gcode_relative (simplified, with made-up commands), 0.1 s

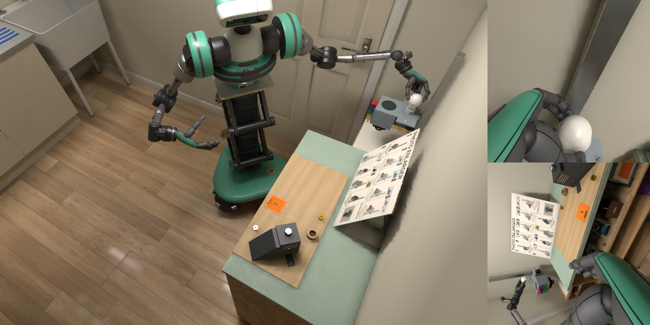R 346 -251 1103, -22 96 16, 71 27 -65, 96, tips 15 -12 123, 21 106 124, 4 106 125, -13 107 122, -28 104 102. L 390 720 1016, 69 -36 -62, -45 -89 2, 49, tips 15 -14 124, 23 -78 125, 6 -78 125, -10 -43 56, -22 -42 51. Base. Camera 1228 -334 2064, -57 14 -81, 29 96 -4

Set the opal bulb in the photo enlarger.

T2 G91 G1 X0.7 Y-0.8 Z0.6 A1.2 B1.8 C0.1 S34.1
T2 M100 (thumb) 1.0 9.0 2.0
T2 M100 (index) 0.1 -3.0 1.0
T2 M100 (middle) -1.0 -3.0 1.0
